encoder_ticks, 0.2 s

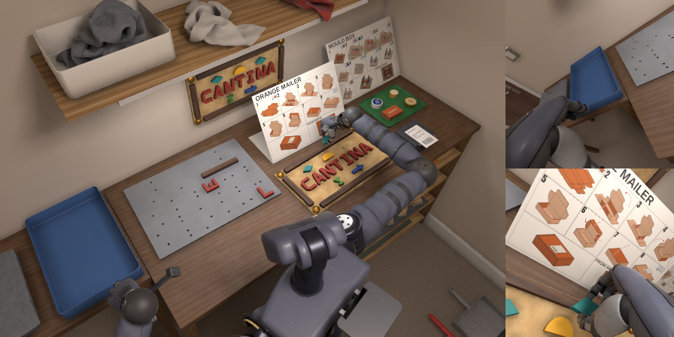R joints 66 106 -65 95 88 -56 14, 409 -642 103, -1 0 -100, 93 -36 -1, 11, tips 15 28 124, 15 64 125, 7 45 63, -10 42 56, -22 41 51. L joints 116 82 -69 134 97 -99 53, 360 300 253, 0 0 -100, -100 0 0, 96, tips 15 12 123, 21 -106 124, 4 -106 125, -13 -107 122, -28 -104 102. Torso joints 572. Base. Camera -139 368 1246, 45 -46 -76, -74 -67 -3
2804,3254,1306,3128,3050,1411,2211,11,15,28,124,15,64,125,7,45,63,-10,42,56,-22,41,51,3371,2976,1268,3578,3149,924,2652,96,15,12,123,21,-106,124,4,-106,125,-13,-107,122,-28,-104,102,572,0,0,2048

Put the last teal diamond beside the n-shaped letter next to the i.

2785,3273,1277,3083,3030,1445,2264,0,16,44,119,17,49,120,7,45,63,-10,42,57,-21,41,52,3371,2976,1268,3578,3149,924,2652,96,15,12,123,21,-106,124,4,-106,125,-13,-107,122,-28,-104,102,572,0,0,2048
